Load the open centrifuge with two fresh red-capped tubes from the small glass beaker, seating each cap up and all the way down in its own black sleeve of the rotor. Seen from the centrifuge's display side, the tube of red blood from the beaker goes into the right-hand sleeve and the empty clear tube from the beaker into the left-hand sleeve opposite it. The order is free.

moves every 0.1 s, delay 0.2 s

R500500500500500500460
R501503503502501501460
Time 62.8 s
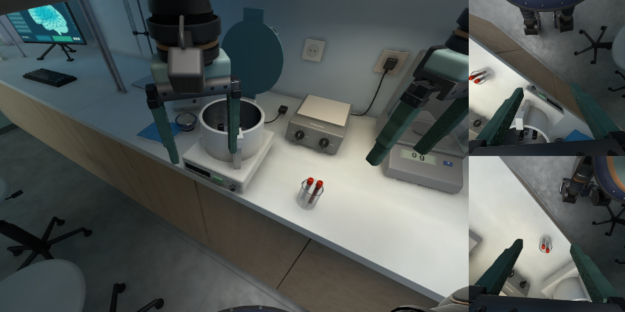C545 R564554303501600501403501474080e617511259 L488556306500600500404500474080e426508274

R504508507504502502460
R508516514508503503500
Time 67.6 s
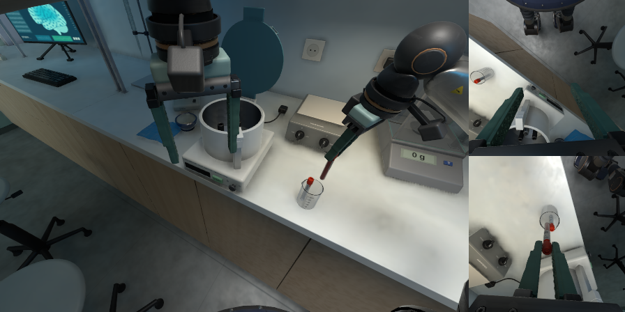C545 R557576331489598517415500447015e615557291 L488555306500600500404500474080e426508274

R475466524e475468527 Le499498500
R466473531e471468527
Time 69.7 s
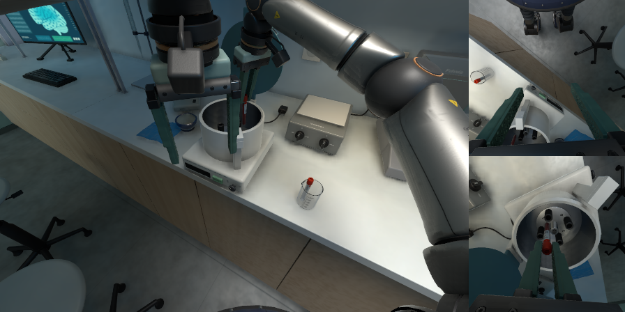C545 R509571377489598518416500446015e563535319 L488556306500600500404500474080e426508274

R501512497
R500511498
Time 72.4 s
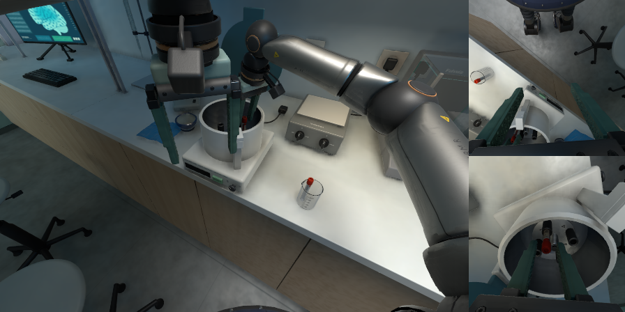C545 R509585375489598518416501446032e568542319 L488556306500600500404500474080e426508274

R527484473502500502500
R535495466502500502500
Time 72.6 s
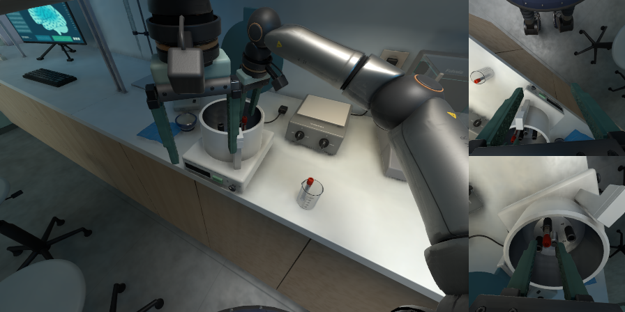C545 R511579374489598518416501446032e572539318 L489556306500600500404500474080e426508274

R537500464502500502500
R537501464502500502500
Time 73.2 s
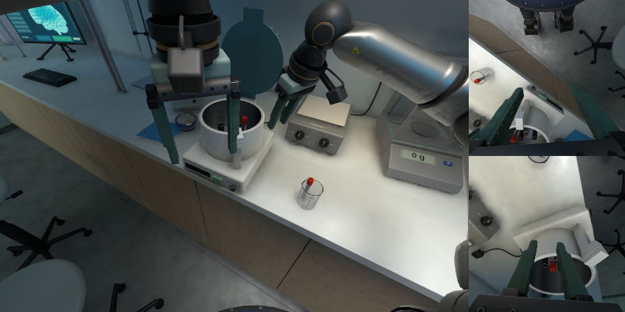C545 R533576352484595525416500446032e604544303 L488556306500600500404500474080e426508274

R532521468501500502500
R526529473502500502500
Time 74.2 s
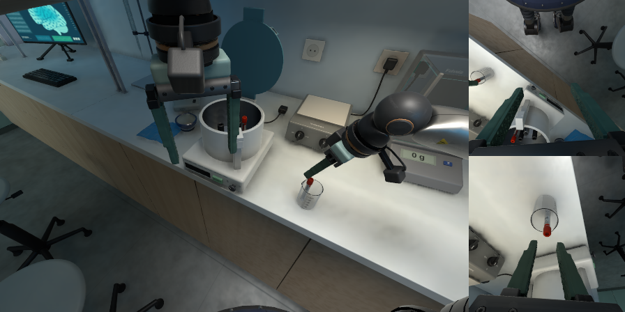C545 R552598332480593531416499446032e624550275 L488556306500600500404500474080e426508274

R500506501
R500513501501499500500
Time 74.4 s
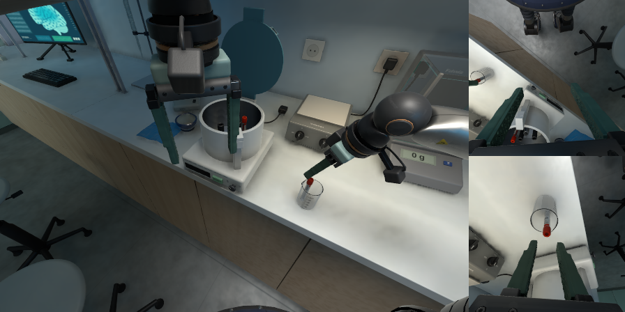C545 R552598332480593531416499446032e624550276 L488556306500600500404500474080e426508274

R500519501
R500521500
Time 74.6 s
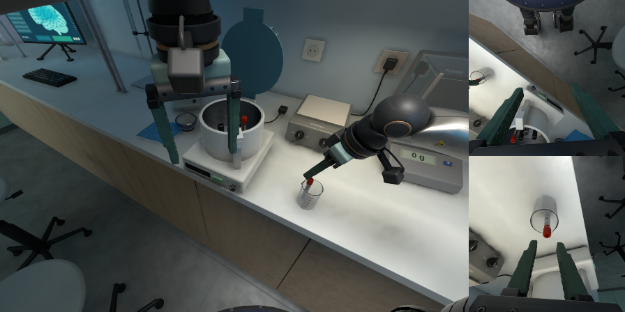C545 R552601333479593532416500446032e624551275 L488556306500600500404500474080e426508274

R500518500
R500513500
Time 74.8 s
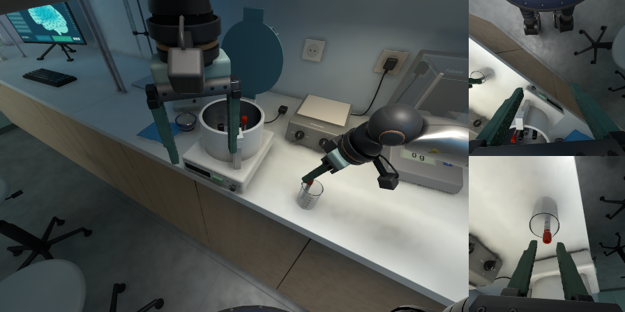C545 R552605333479593532416500446032e624551275 L488556306500600500404500474080e426508274

R500507500
hold
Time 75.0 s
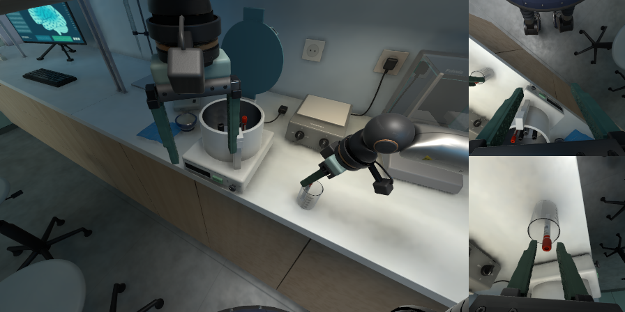C545 R552608333479593532416500446032e624551275 L488556306500600500404500474080e426508274

hold
hold
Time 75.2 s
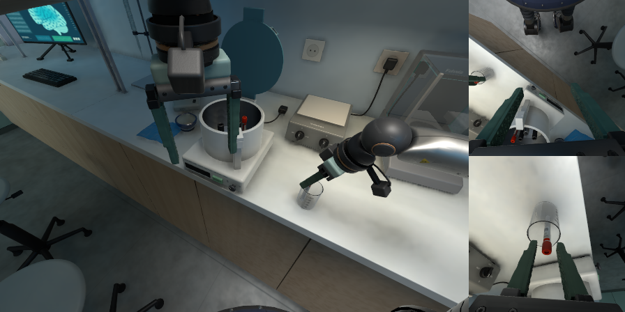C545 R552609333480593532416500446032e624552275 L488556306500600500404500474080e426508274

R500499500500500500481
hold
hold
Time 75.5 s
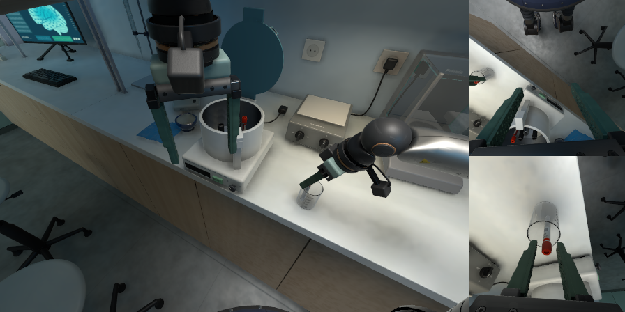C545 R552608333480593532416500446025e624552275 L488556306500600500404500474080e426508274

hold
hold
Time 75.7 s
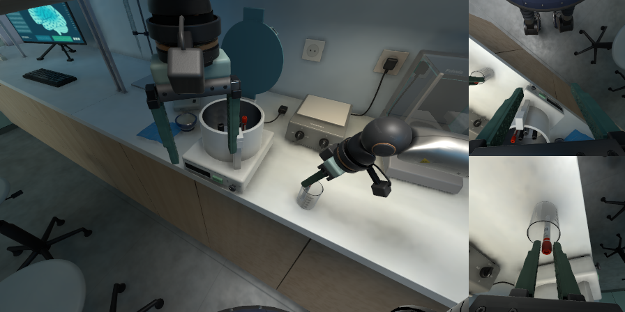C545 R552608333480593532416500446015e624551275 L488556306500600500404500474080e426508274

hold
R500496500500500500497
R500487500
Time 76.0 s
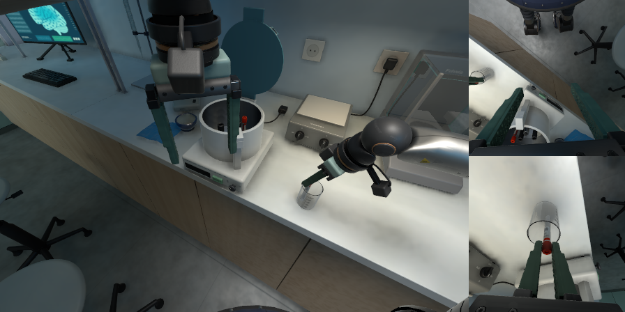C545 R552608333480593532416500446015e624551275 L488556306500600500404500474080e426508274

R500474500
R500460500500501499500
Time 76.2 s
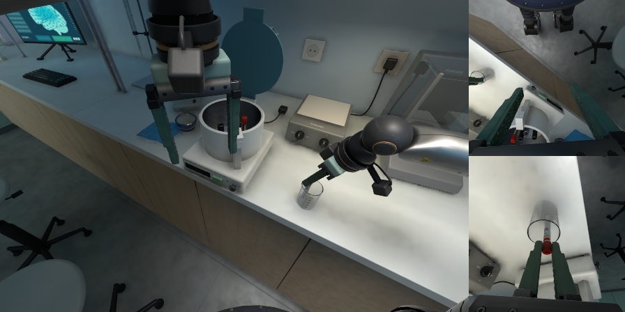C545 R552604333479593532416500446015e624551275 L488556306500600500404500474080e426508274

R500451501500503499500
R500446501500504500500
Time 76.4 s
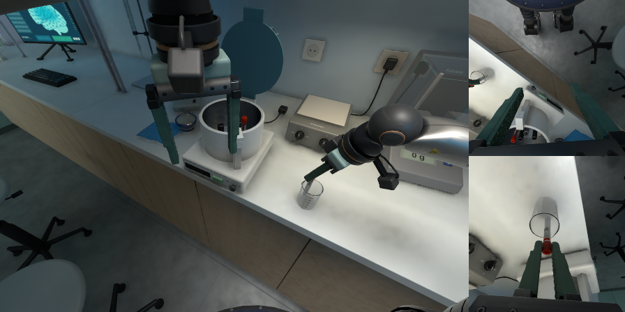C545 R552597333480593532416500446015e624550276 L488556306500600500404500474080e425508274

R497446503500505500500e490488519 Le500500500
R491448508500506500500e483483528
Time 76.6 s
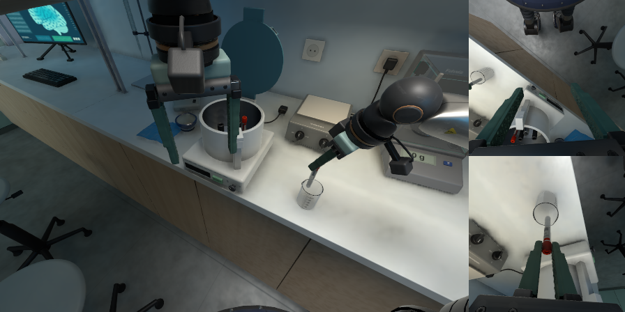C545 R552585333481593533414500449015e623549278 L488556306500600500404500474080e426508274

R482452517500507500500e475483538
R473461524500507500500e467483543
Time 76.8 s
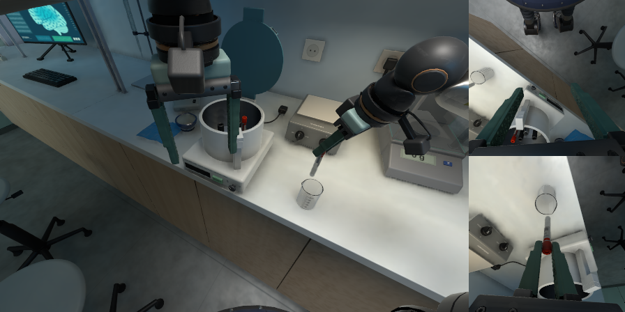C545 R550571335483592534411500454015e620545284 L488556306500600500404500474080e426508274

R465470530500507500500e460480543
R461478533500507500500
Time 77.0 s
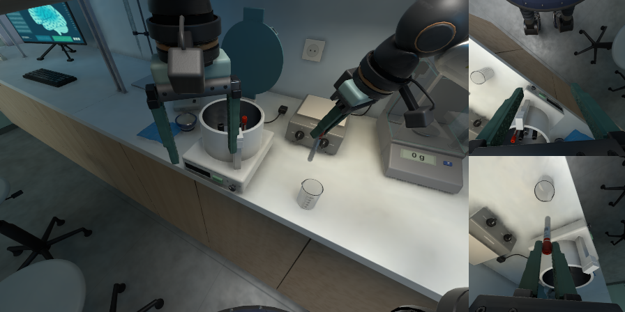C545 R545565339484593534410500457015e613542293 L488556306500600500404500474080e426508274

R459486535500507500500
R458493536501507500500
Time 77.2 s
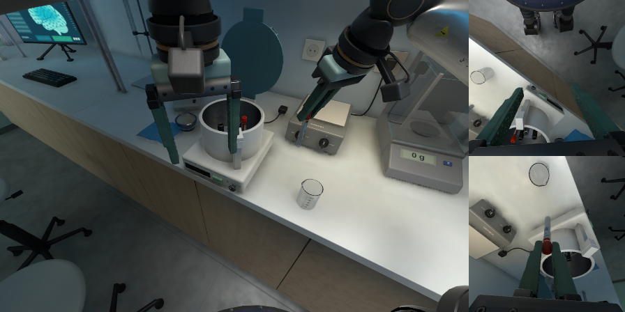C545 R537560346486593534407500462015e603538302 L489556306500600500404500474080e426508274

R458496537501507500500
R457498537501507500500
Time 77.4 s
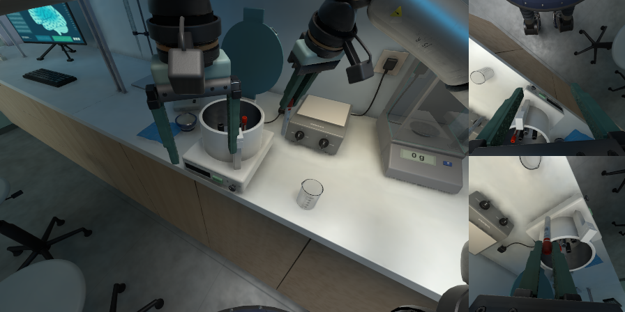C545 R528558354488593535405500467015e593535309 L488556306500600500404500474080e426508274

R457500537501507500500
R456501538501507501500
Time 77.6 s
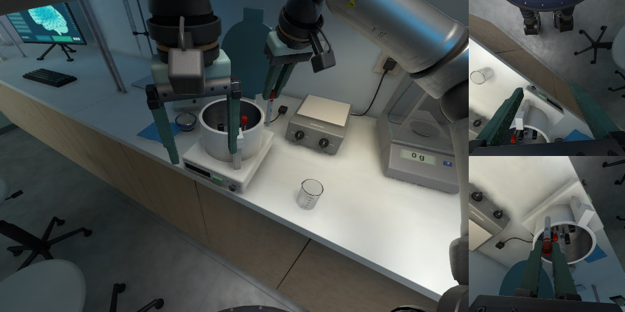C545 R519557362490593535404500472015e582533313 L488556306500600500404500474080e426508274

R457502538501506501500
R458503537501505500500
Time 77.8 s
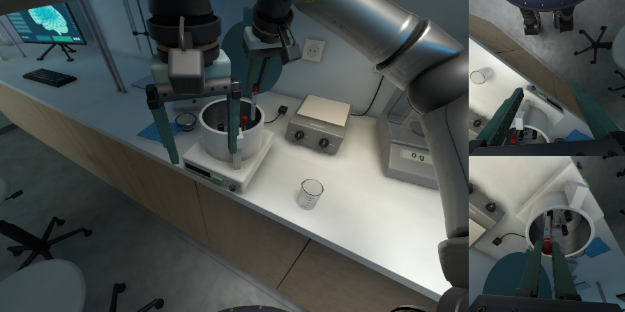C545 R507558372492593535402500479015e570531316 L488556306500600500404500474080e426508274

R462510534502505500500
R467522529502504500500
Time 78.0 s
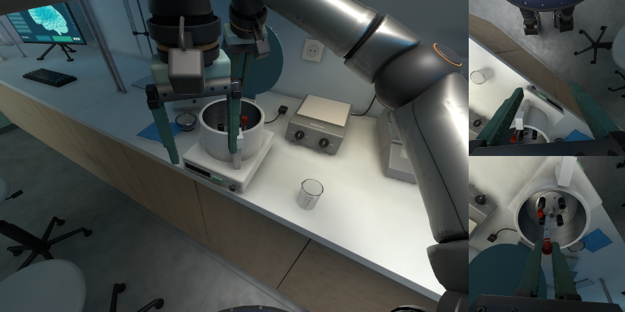C545 R500558378494593535402500482015e557529317 L488556306500600500404500474080e426508274

R478529521501503500500
R488527513
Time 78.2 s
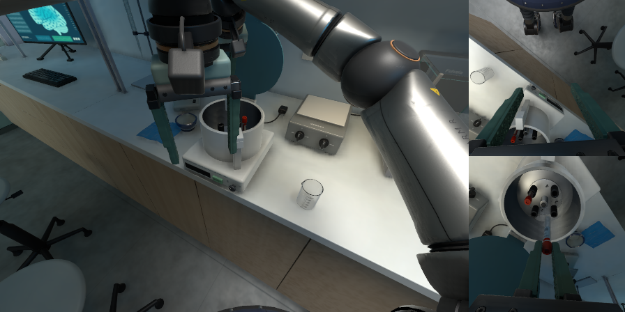C545 R493562384495593536401501485015e545530317 L489556306500600500404500474080e426508274

R496520506501500501500
R500509502
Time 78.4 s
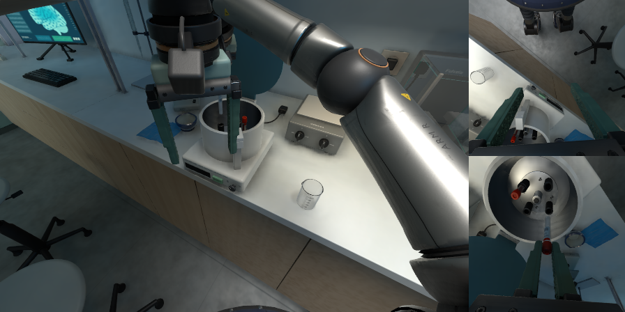C545 R489569387496593536401501487015e541533317 L489556306500600500404500474080e426508274

hold
hold
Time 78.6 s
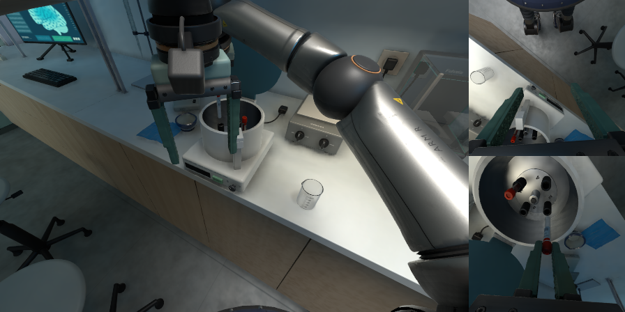C545 R490570387495593537401500487015e542534317 L488556306500600500404500474080e425508274

R500506501
R501513501
